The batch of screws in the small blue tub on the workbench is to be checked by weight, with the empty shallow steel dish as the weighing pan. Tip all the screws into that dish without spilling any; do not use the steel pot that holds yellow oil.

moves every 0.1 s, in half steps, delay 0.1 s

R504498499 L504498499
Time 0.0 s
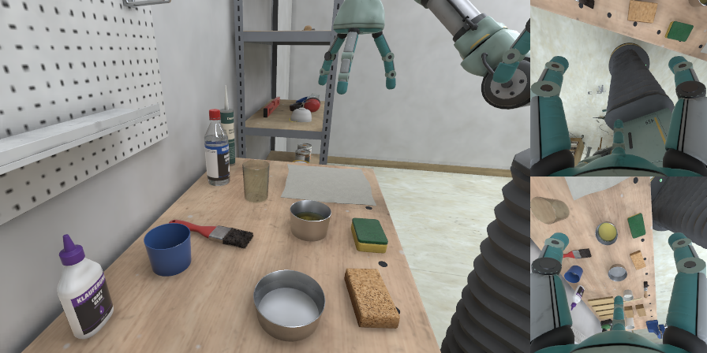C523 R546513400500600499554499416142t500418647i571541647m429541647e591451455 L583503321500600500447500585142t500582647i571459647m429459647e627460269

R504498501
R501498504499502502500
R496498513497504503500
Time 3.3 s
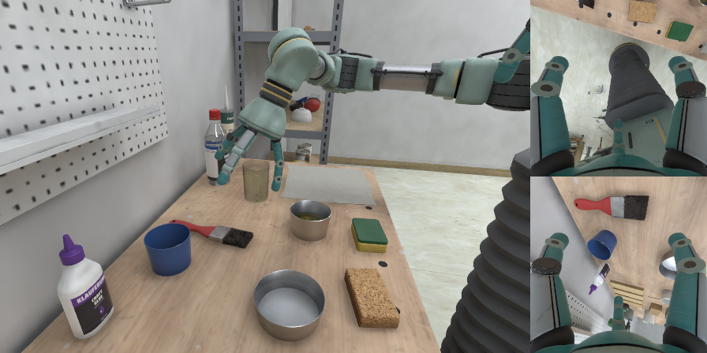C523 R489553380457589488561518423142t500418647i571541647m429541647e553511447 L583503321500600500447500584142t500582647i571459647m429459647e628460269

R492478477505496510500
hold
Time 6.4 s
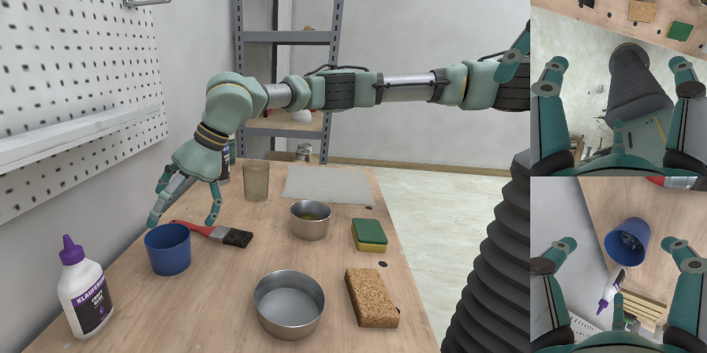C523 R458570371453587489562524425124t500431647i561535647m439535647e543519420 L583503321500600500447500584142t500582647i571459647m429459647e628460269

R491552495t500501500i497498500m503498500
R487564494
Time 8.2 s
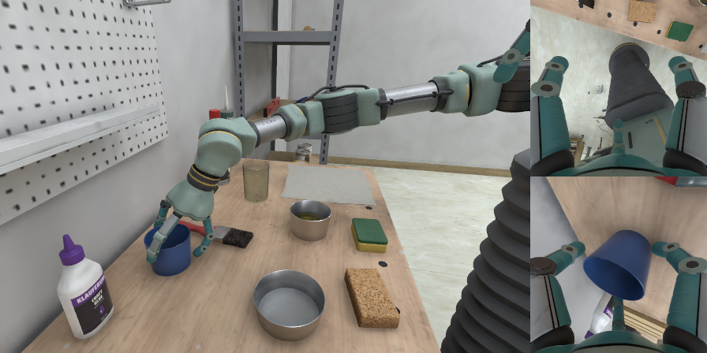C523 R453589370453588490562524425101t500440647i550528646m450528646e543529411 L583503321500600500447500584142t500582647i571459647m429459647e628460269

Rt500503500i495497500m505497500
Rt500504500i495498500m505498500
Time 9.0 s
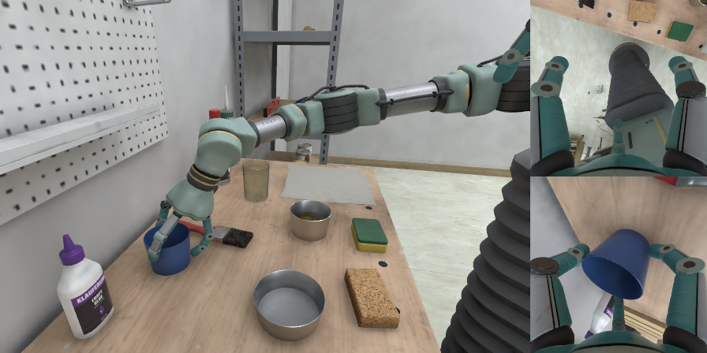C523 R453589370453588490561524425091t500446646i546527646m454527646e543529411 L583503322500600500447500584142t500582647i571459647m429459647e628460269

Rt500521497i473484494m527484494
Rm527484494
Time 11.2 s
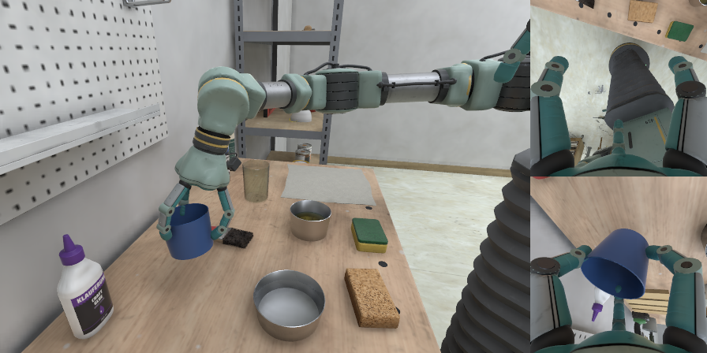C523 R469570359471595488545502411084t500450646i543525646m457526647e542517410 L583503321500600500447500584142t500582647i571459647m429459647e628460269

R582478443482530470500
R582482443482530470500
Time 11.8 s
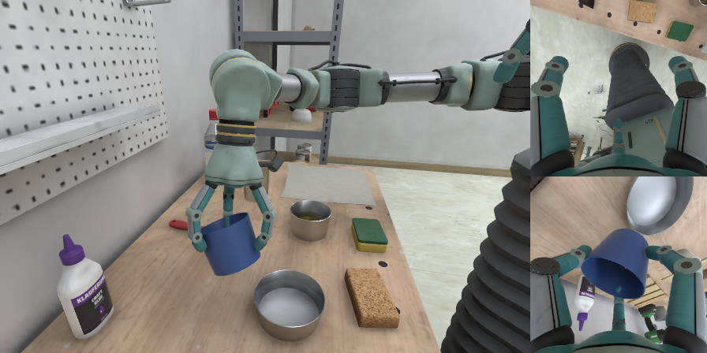C523 R489566344494597477516478404084t500450646i542525646m457526647e542517409 L583503321500600500447500584142t500582647i571459647m429459647e628460269

R565500457480526469500
R564504461481526467500
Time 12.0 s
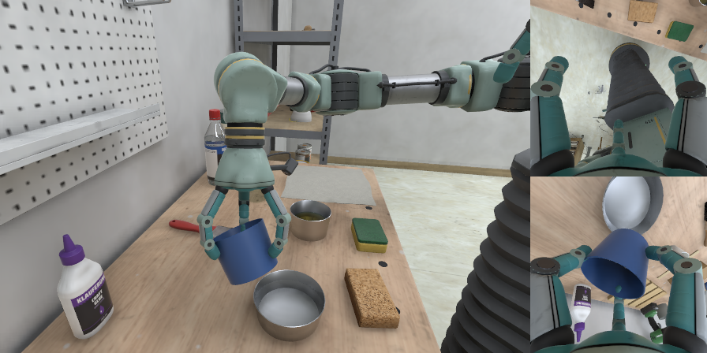C523 R495566340501596472505472404084t500450646i542525646m457526647e542519409 L583503321500600500447500584142t500582647i571459647m429459647e628460269

R559504463480526469500
R554506466481526467500
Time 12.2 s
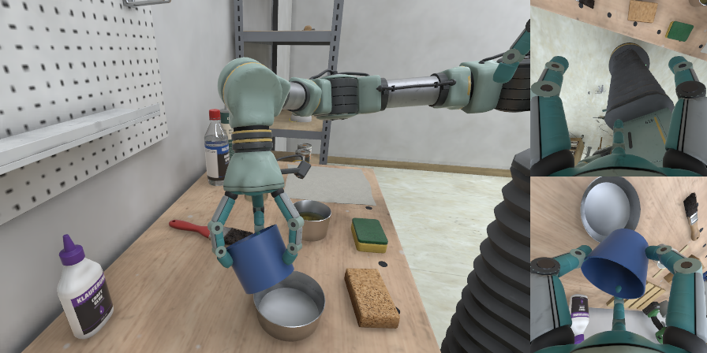C523 R501567336508594466495466406084t500450646i542525646m457526647e542522410 L583503321500600500447500584142t500582647i571459647m429459647e628460269

R549508469478526468500
R546512472479526467500
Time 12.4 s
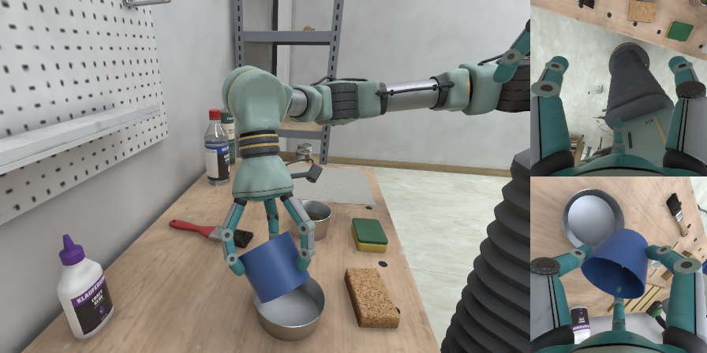C523 R506567333513590460484462409084t500450646i542525646m457526647e543525411 L583503321500600500447500584142t500582647i571459647m429459647e628460269

R540512477478526468500
R535514479478524468500
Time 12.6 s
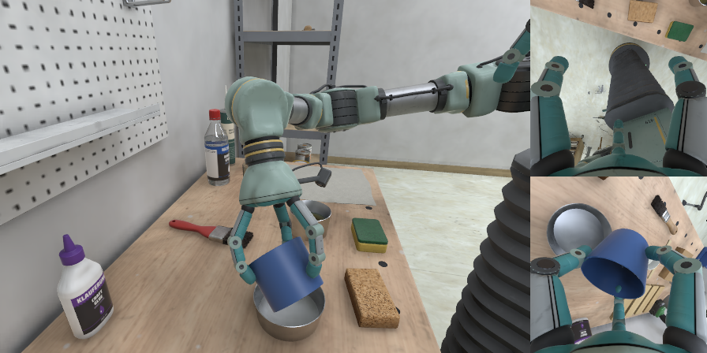C523 R510569329520585451470458415084t500450646i542525646m457526647e544532413 L583503321500600500447500584142t500582647i571459647m429459647e628460269

R532514484478524468500t500517498i474487494m526484493
R529514488479524467500
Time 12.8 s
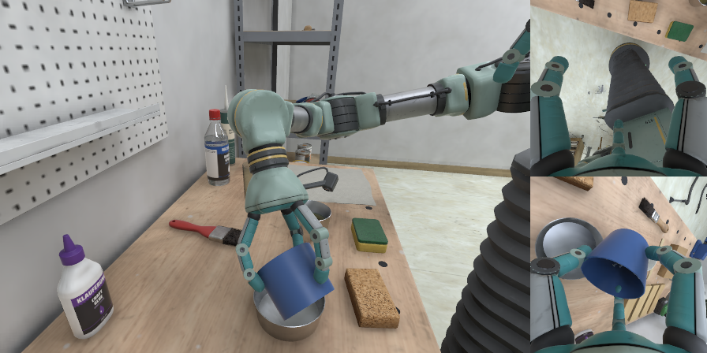C523 R513570328523581445462456419084t500450646i542525646m457526647e545534413 L583503321500600500447500584142t500582647i571459647m429459647e628460269

R521514492478522468500
R517514492477520470500
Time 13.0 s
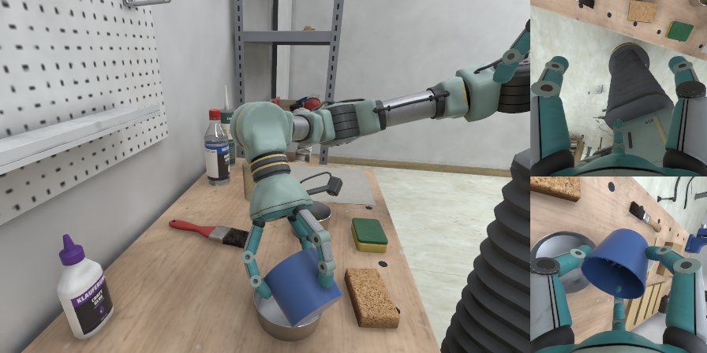C523 R515571326526574439452455425083t500450646i542526646m457526647e546539415 L583503321500600500447500584142t500582647i571459647m429459647e628460269

R514514496479518473500
R511512499480518475500
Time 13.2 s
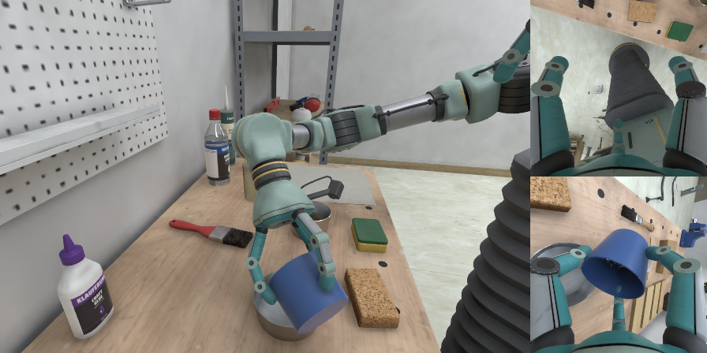C523 R517573325530566431441455433083t500450646i542526646m457526647e549545417 L583503321500600500447500584142t500582647i571459647m429459647e628460269

R508508500485514479500
R506506502488512484500
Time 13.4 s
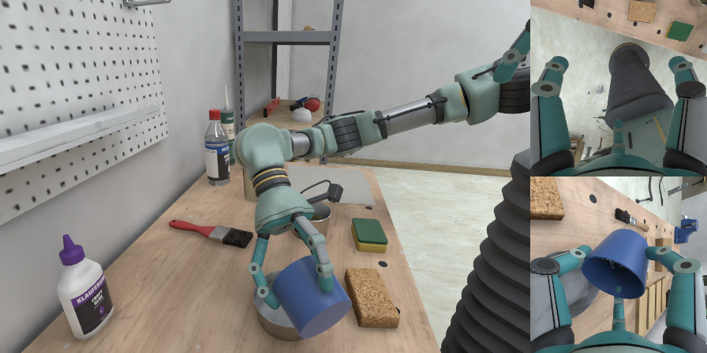C523 R517574325531561427436456437083t500450646i542526646m457526647e550547418 L583503321500600500447500584142t500582647i571459647m429459647e628460269

hold
hold
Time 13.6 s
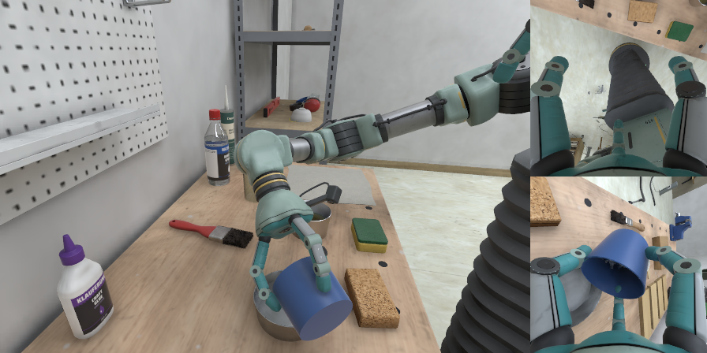C523 R517575325531555423430458442083t500450646i541526646m457526647e551550419 L583503322500600500447500584142t500582647i571459647m429459647e628460269

R502496499498500499500
hold
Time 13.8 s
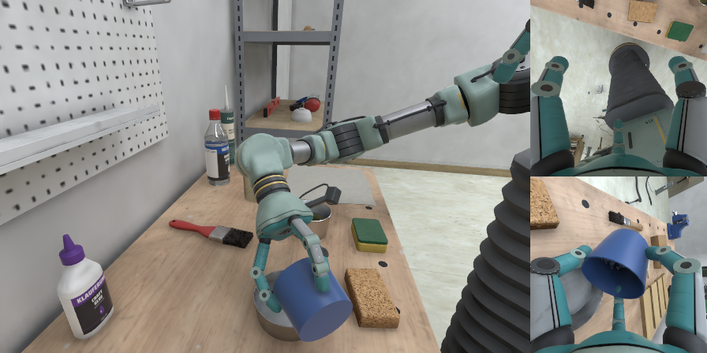C523 R517575325531554422430458443083t500450646i541526646m457526647e551550419 L583503321500600500447500584142t500582647i571459647m429459647e628460269

hold
hold
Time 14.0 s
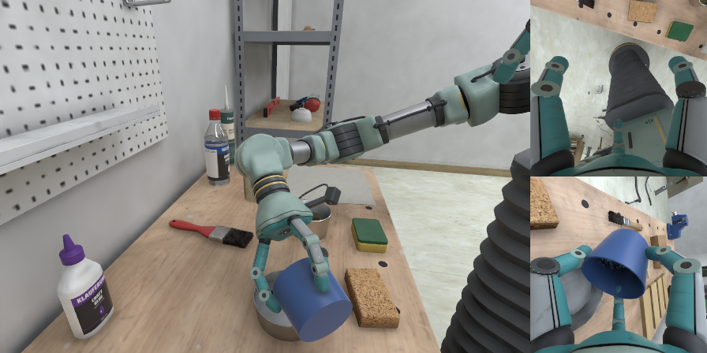C523 R517575325531554422430458443083t500450646i541526646m457526647e551550419 L583503321500600500447500584142t500582647i571459647m429459647e628460269

hold
hold
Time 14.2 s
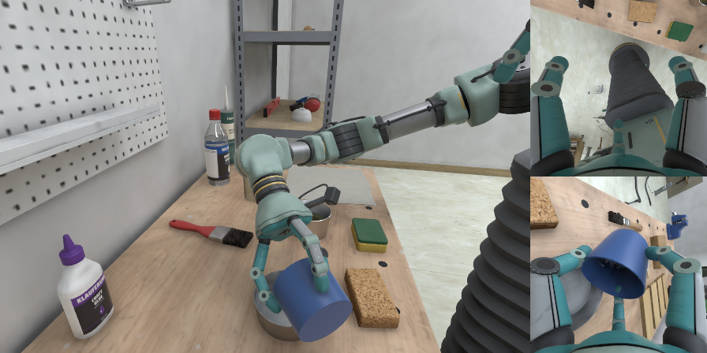C523 R517575325531554422430458443083t500450646i541526646m457526647e551550419 L583503321500600500446500584142t500582647i571459647m429459647e628460269

R507500506489494495500i476486494m527485493
R505504512476488489500
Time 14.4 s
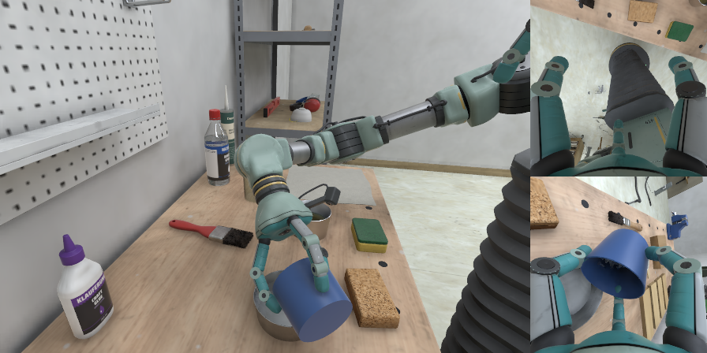C523 R517575325531554422430458443083t500450646i541526646m457526647e551550419 L583503321500600500446500584142t500582647i571459647m429459647e628460269

R504508516467490484500
R500506515467494484500
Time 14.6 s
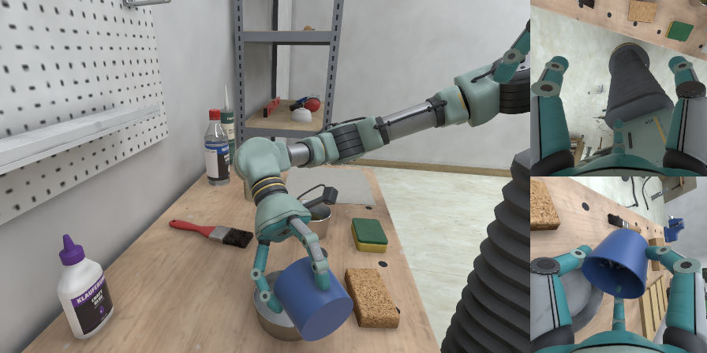C523 R518575326535549420430457443083t500450646i542525646m457526646e552551419 L583503321500600500447500584142t500582647i571459647m429459647e628460269

R498506514470500487500
R499502512472500488500
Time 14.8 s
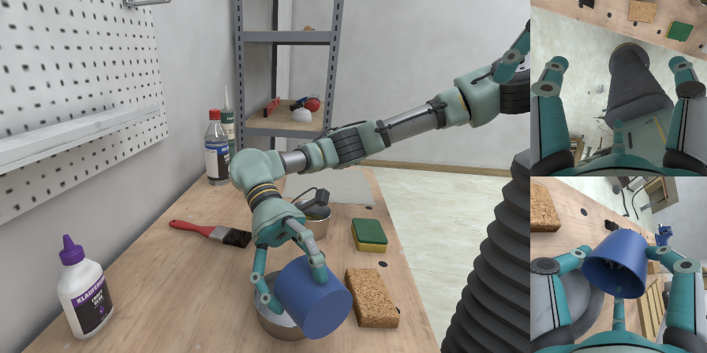C523 R517576327539539416429455446083t500450646i542525646m457526646e553554418 L583503321500600500447500584142t500582647i571459647m429459647e628460269

R499500510474500488500
R500498508476500489500
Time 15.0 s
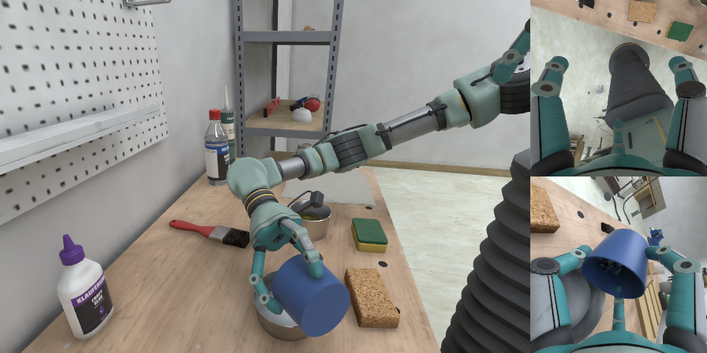C523 R517576328540530413427453450083t500450646i542525646m457526646e554556417 L583503322500600500447500585142t500582647i571459647m429459647e628460269

R500496508480500490500
R500496506482500490500
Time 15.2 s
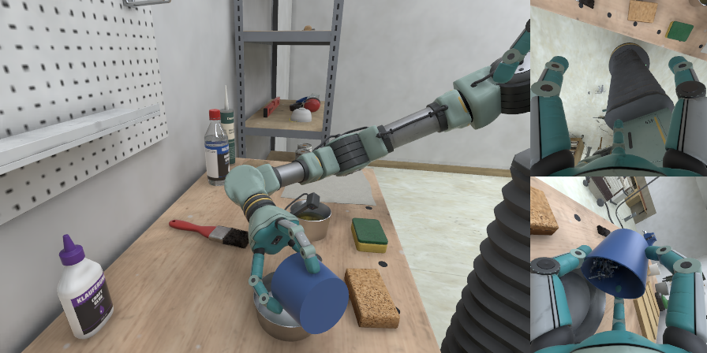C523 R516576329541522412426452453083t500450646i542525646m457526646e554557416 L583503322500600500447500584142t500582647i571459647m429459647e628460269

R500496508484500491500
R500496506483502493500
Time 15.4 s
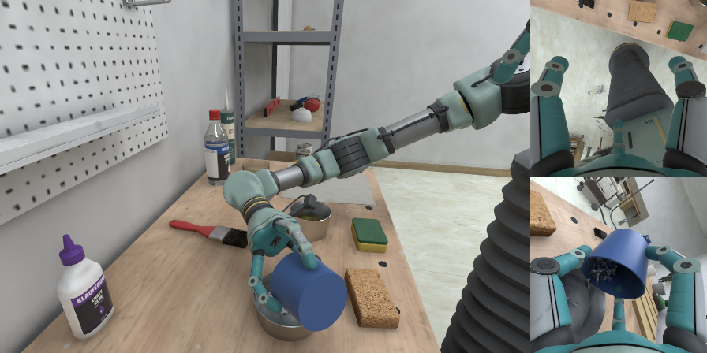C523 R516576330542516411424452456083t500450646i542525646m457526646e555558415 L583503321500600500447500584142t500582647i571459647m429459647e628460269

R502498507483500493500
R503498505483500493500
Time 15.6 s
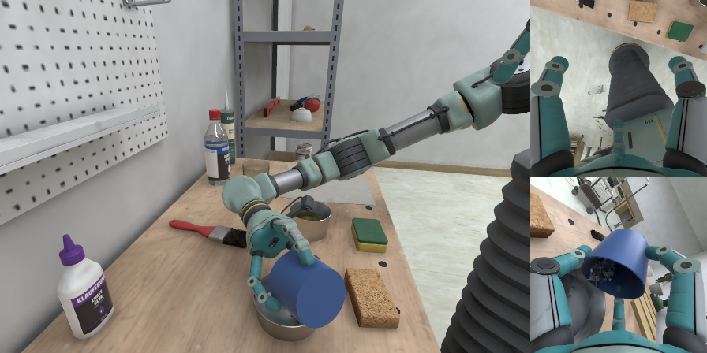C523 R515576331542510410423451459083t500450646i542525646m457526646e555559413 L583503321500600500447500584142t500582647i571459647m429459647e628460269

R502496507486500492500
R500492506486500492500
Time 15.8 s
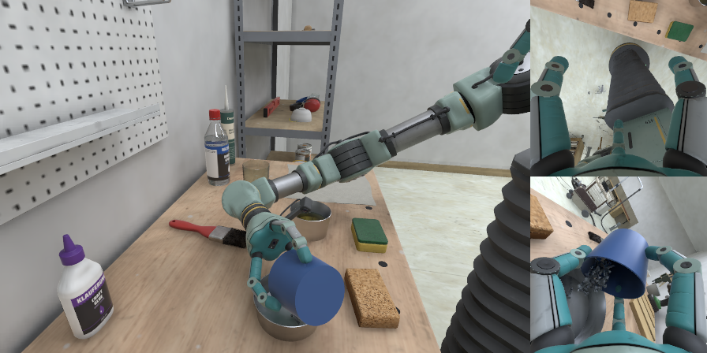C523 R515576331542503409422451462083t500450646i542525646m457526646e555559411 L583503322500600500447500584142t500582647i571459647m429459647e628460269

R502488507486500492500
R503484505485500494500
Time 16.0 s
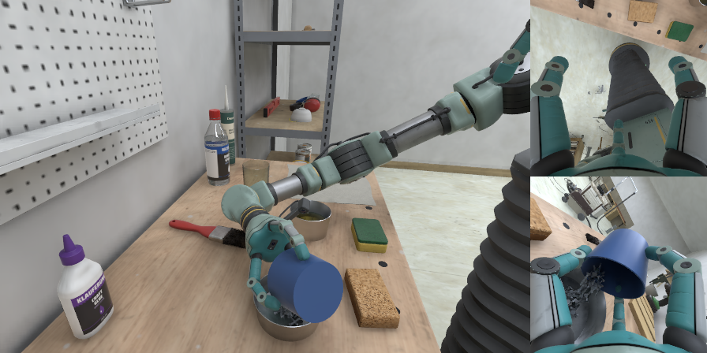C523 R515576332542500409421452463083t500450646i542525646m457526646e555559410 L583503321500600500447500584142t500582647i571459647m429459647e628460269

R503478505485500494500
R503474505487500494500i475487494m526484494
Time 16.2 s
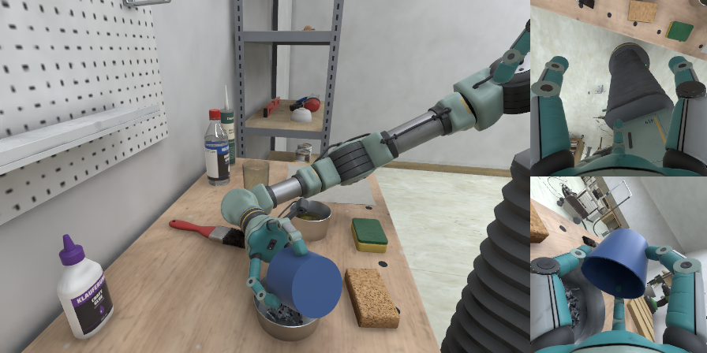C523 R515575332542494410419452465083t500450646i542525646m457526646e555560409 L583503321500600500447500584142t500582647i571459647m429459647e628460269

R503476503489500495500
R506480502493500496500
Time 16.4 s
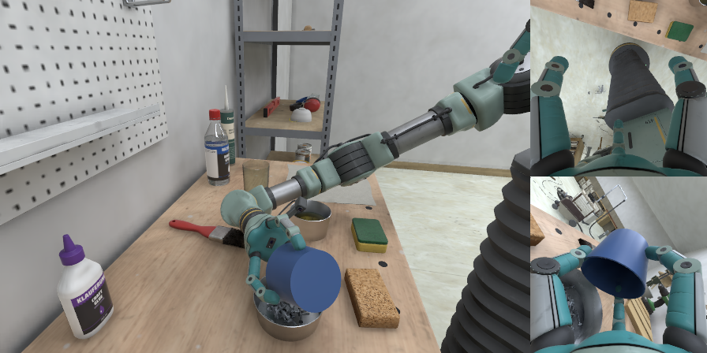C523 R514572333542489410418452468083t500450646i542525646m457526647e555559408 L583503321500600500447500584142t500582647i571459647m429459647e628460269

hold
R506492500
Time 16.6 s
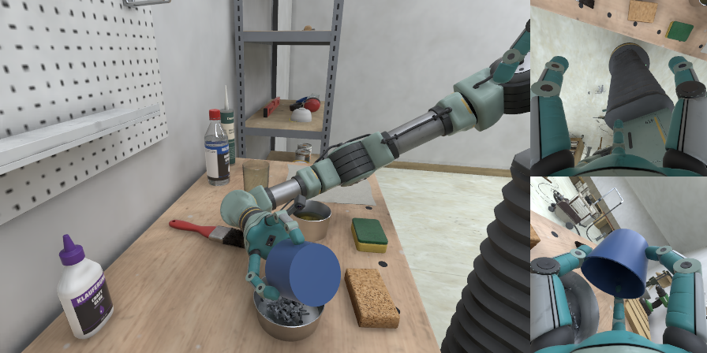C523 R514571333542487410418452469083t500450646i542525646m457526647e555559408 L583503321500600500447500584142t500582647i571459647m429459647e628460269

hold
hold
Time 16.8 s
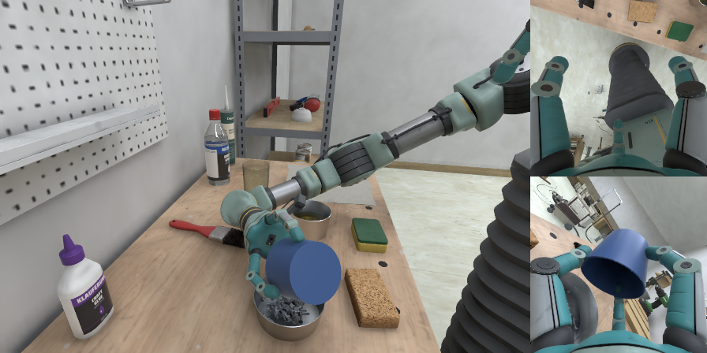C523 R514571333542486410418453469083t500450646i542525646m457526647e555560408 L583503321500600500447500584142t500582647i571459647m429459647e628460269

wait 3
R508494500
hold
